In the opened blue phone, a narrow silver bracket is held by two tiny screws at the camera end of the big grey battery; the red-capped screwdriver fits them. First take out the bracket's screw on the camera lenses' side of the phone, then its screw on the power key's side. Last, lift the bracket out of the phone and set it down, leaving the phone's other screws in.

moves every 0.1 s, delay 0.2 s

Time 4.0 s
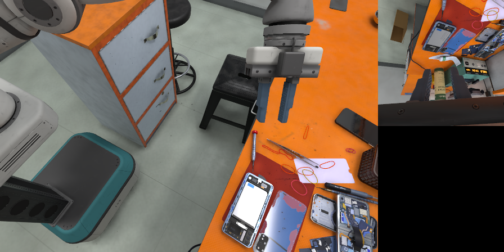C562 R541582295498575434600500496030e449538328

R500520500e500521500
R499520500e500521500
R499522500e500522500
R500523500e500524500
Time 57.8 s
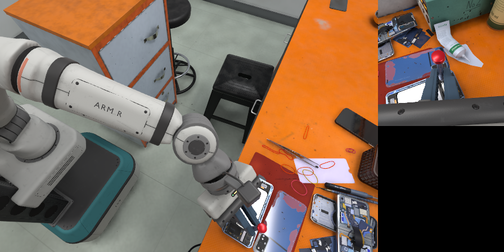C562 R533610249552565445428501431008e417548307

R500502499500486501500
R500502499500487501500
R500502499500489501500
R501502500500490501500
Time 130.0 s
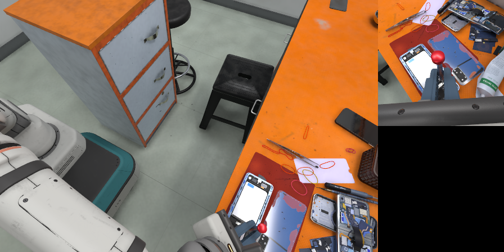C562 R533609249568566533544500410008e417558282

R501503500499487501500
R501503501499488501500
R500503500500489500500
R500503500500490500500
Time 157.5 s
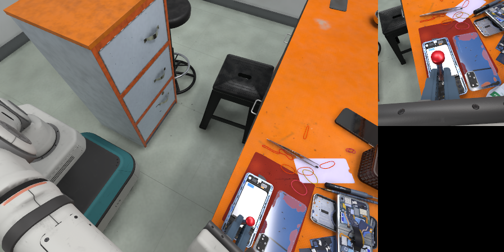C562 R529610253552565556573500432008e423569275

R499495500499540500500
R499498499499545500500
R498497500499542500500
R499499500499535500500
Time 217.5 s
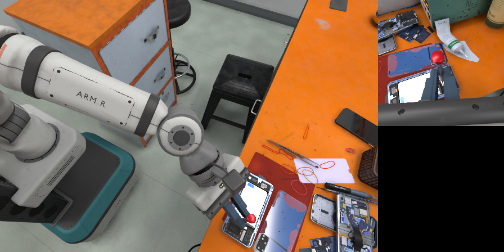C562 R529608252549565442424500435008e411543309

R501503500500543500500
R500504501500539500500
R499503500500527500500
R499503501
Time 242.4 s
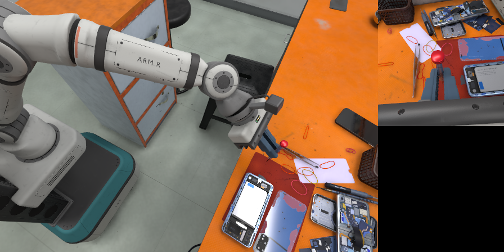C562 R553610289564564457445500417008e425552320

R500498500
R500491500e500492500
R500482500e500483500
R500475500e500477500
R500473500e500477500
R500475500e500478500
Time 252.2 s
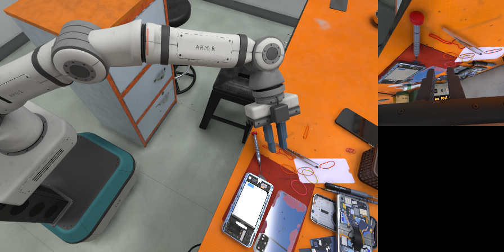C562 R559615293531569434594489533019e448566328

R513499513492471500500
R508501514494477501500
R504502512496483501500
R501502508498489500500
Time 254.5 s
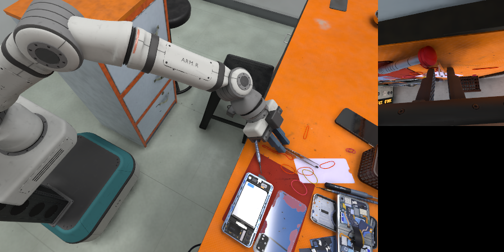C562 R568626299566559453557500582019e442555325

R500500500500500500489
hold
hold
hold
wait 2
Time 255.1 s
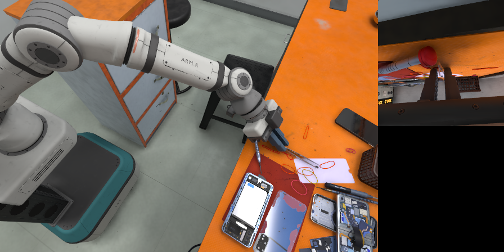C562 R568626299566559453557500582006e442555325

hold
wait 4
R500500500500500500507
hold
hold
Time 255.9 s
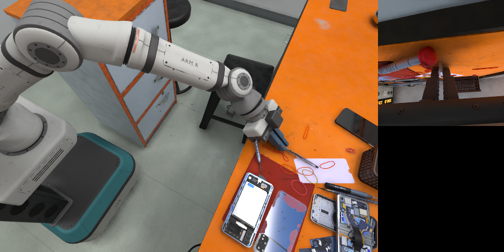C562 R568626299566559453557500582006e442555325

hold
hold
hold
R500499500500500500495
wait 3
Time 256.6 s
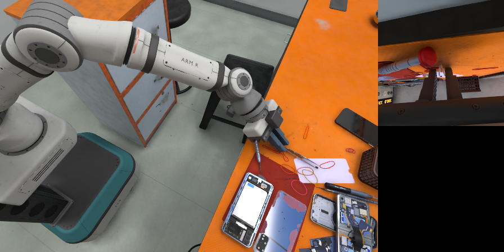C562 R568626299566559453557500582013e442555325

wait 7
R500500500500500500506
hold
hold
hold
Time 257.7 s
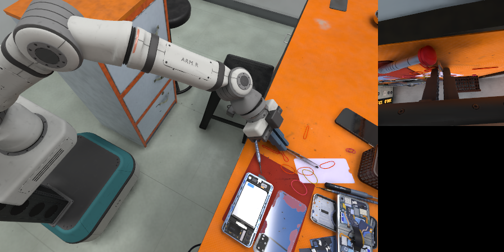C562 R568626299566559453557500582007e442555325

hold
hold
R500500500500500500496
hold
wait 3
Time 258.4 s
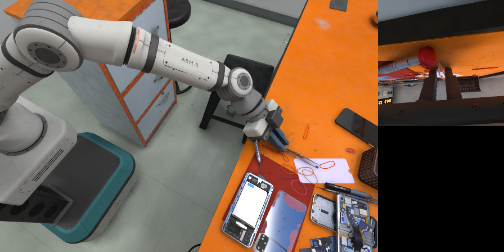C562 R568626299566559453557500582009e442555325

hold
hold
hold
hold
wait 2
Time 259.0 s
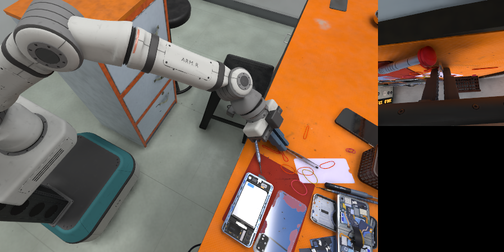C562 R568626299566559453557500582007e442555325

hold
hold
R500500500500500500506
hold
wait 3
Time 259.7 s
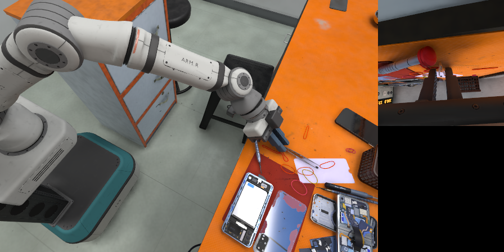C562 R568626299566559453557500582013e443556325

hold
R500500500500500500495
hold
hold
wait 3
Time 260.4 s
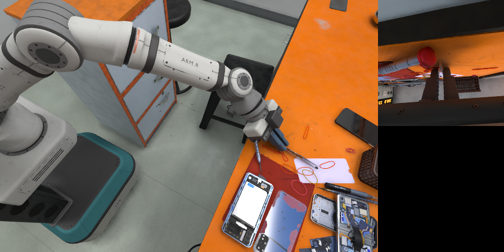C562 R568626299566559453557500582007e443556325

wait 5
R500499500501500500506
hold
R500499499500500500500
hold
hold
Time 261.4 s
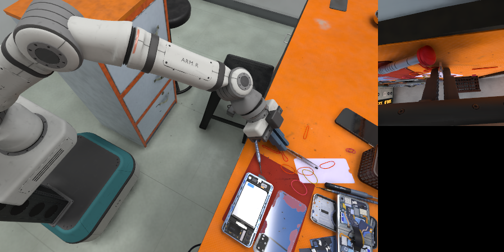C562 R568626299566559454557500582010e442555325

R499500500
hold
hold
hold
R500500500500500500495
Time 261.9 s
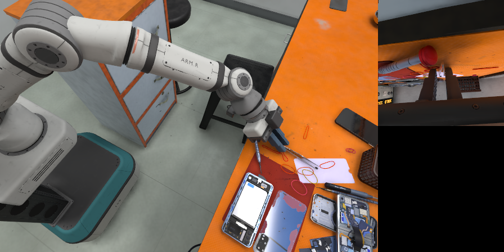C562 R567626299566559454557500582013e442555325

hold
hold
hold
hold
hold
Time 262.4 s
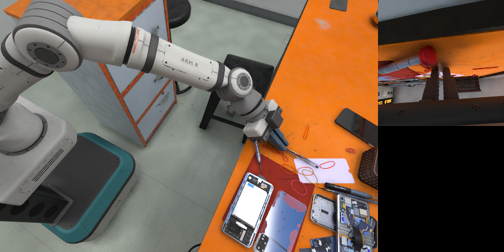C562 R567626299566559454557500582006e442555325

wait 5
R501495500
R501490500
R501486499
R502487498
R503486497
R504486497
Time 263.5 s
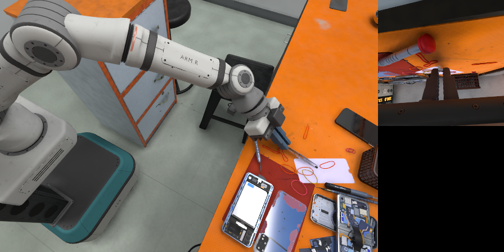C562 R568623299566559454557500582006e442554325

R504485497
R505486496
R506486496
R506487496
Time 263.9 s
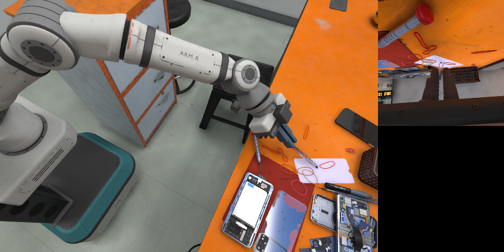C562 R569617298566559454557500582006e442554324

R504487497
R501486498
R498483498
R495481497
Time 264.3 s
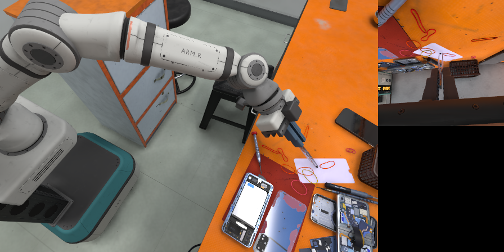C562 R571611296566559454557500582006e442554323

R496486498
hold
hold
hold
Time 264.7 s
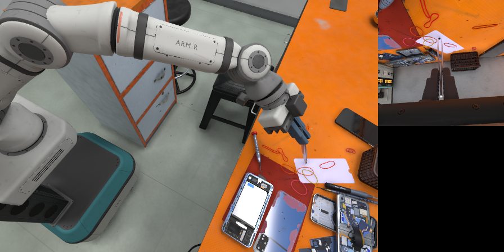C562 R570605295566559454557500582006e440551323

R498500501502500502500
R495501502504500505500
R492501504506500508500
R491502506507500511500
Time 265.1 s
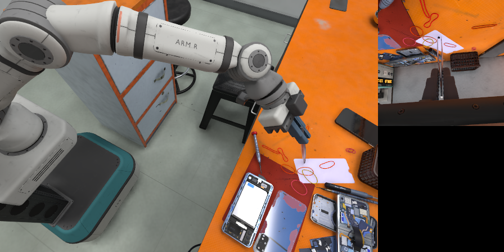C562 R570605296565560454557500582006e440551323

R490501507508500513500
R489502507509500514500
R489502507509500513500
R490501507509500512500
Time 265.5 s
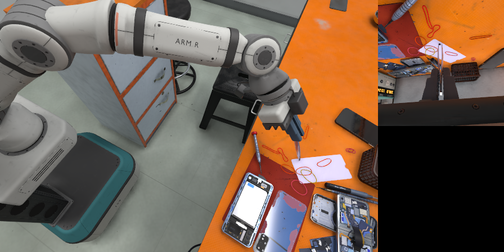C562 R566606298556573461557500582006e441553322

R491501506507500510500
R493500505506500508500
R495499503503500505500
R497496501
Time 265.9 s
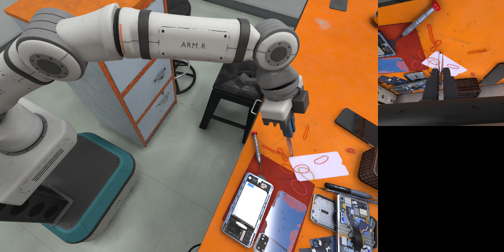C562 R562606301542586471557500582006e444558321

R498493501
R498491501
R498490501
R496489500
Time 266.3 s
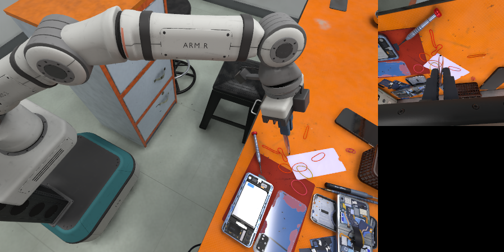C562 R561605302539588473557500582006e445560321

R496489499
R495490498
R497494498
hold
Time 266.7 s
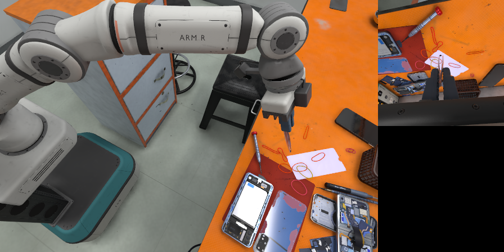C562 R559600302539588473557500582006e443557321

hold
hold
R496499495
R490499489
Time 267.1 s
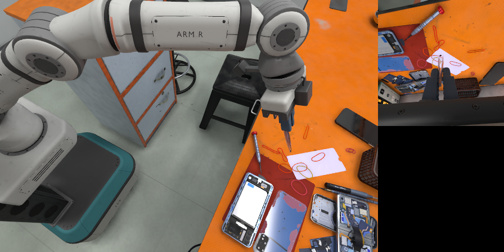C562 R559599301539588473557500582006e443557320

R483498481
R479498476
R477498472500499500500
R477497473
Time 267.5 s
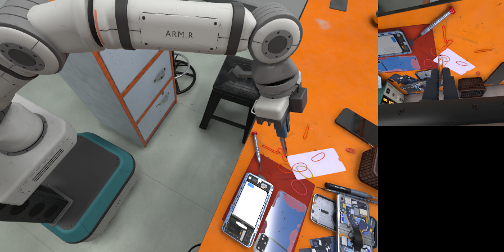C562 R554599296539588473557500582006e439551319

R477498473500499501500
R477498473500499501500
R477498473
R477497473500499500500
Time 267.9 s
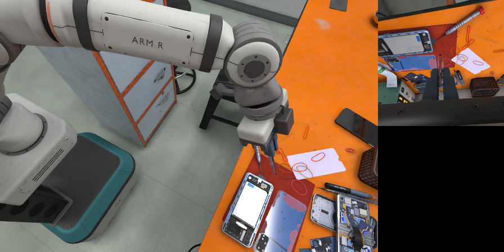C562 R544598285539588474556500583006e430540314

R477498474
R477499473
R478500474500499500500
R478502474
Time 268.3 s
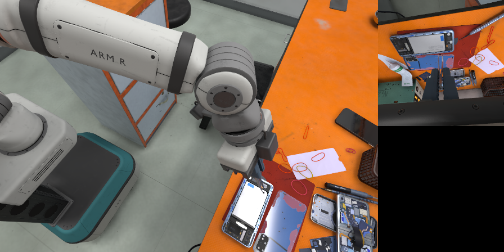C562 R535597274539588474555500584006e422533310

R478503474
R479504475500499500500
R482506479
R487507484
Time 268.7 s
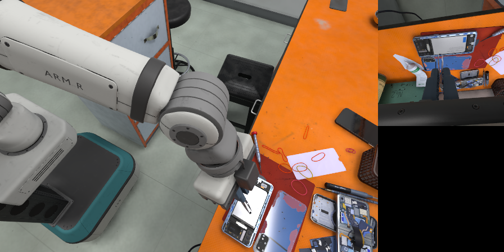C562 R525598261540588475553500585006e414528305

R493507492
R497506497
hold
R500501500
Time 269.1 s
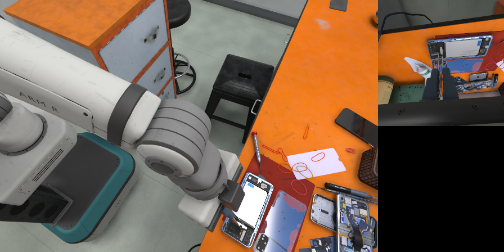C562 R521601257540588475553500585006e412527303

hold
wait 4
R499501502
R498502504499500499500
R498503504
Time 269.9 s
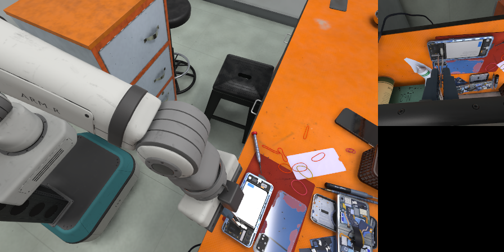C562 R521602257540588475553500585006e412527303

R499503503
hold
hold
hold
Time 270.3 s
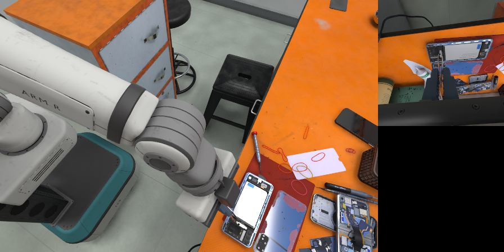C562 R520603258541588474553500585006e412526304

R500500500
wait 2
R498501501499500497500
R496502503497500494500
R494503504496500493500
R495504504495500493500
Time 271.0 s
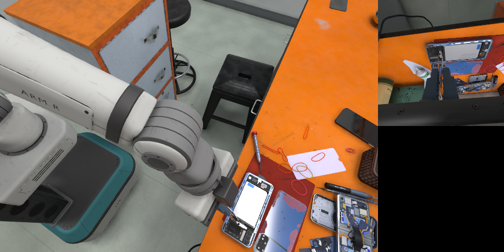C562 R520603259543586473553500585006e411526304

R495504503496500494500
R497503503497499495500
R498502502
R499501501500500499500
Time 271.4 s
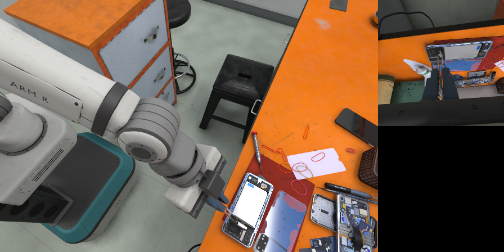C562 R518605260551580468553500585006e406522307

R500500500
hold
hold
hold
hold
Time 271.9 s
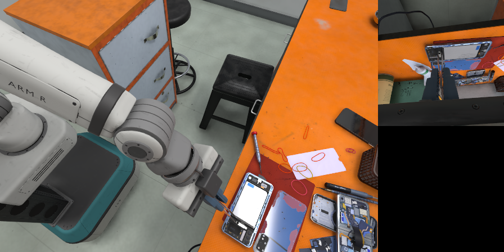C562 R518605260552579468553500585006e406522307

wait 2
R500499499
R501500499
R501501499
hold
R500501499
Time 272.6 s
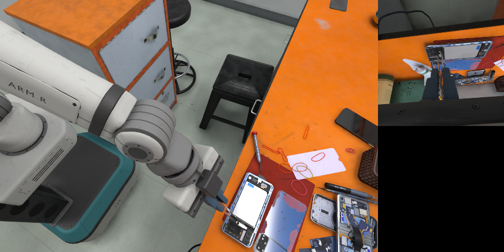C562 R518605260552579468553500585006e406522307

hold
hold
hold
hold
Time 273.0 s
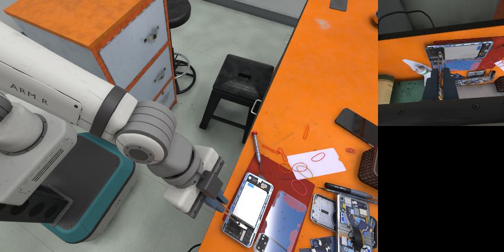C562 R518606260552579468553500585006e406522307

hold
hold
hold
R500499500
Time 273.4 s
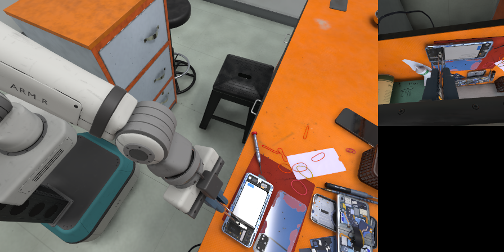C562 R518606260552579468553500585006e406522307

R501498500
hold
R500500499
R500500499
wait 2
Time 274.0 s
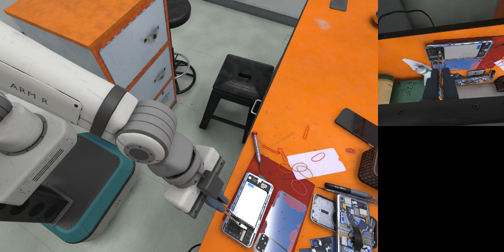C562 R518605260552579468553500585006e406522307

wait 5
R499500500
R498500500
hold
R500501500
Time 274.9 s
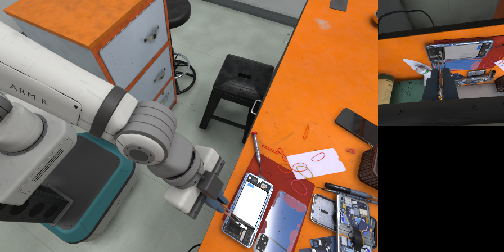C562 R518605260552579468553500585006e406522307

hold
R500502500
hold
hold
